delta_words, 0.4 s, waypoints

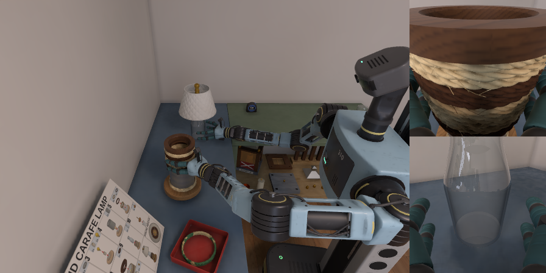R -11 764 1163, -90 14 41, 41 0 91, 112, tips 18 -65 131, 19 65 131, -19 65 131, -19 -66 131. L -99 638 762, -68 16 72, 73 0 69, 112, tips 19 67 129, 19 -68 129, -19 -66 130, -19 65 131. Base. Camera 1559, 0 57 82, 100 1 0

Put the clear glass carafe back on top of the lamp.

R left 30 down 3 away 14 tipaway 0 close 36t500520501i500480500m500479501r500519501 L down 35 near 1 close 7t499478506i501536507m501536506r501466505 B500500500
